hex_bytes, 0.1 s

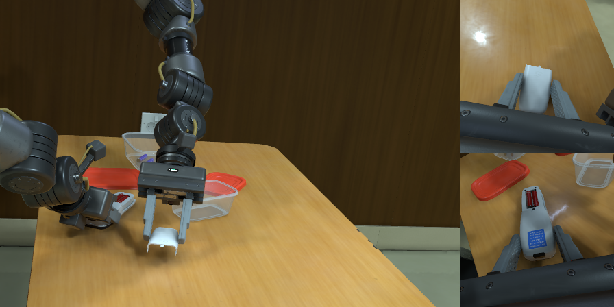R -186 456 1095, 22 54 81, 97 0 -26, 53. L -59 432 984, 0 65 -76, -100 0 1, 46. Camera 474, 3 28 96, 99 -11 0

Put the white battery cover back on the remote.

8008008008008008009B479F8797287C57FB837AD3
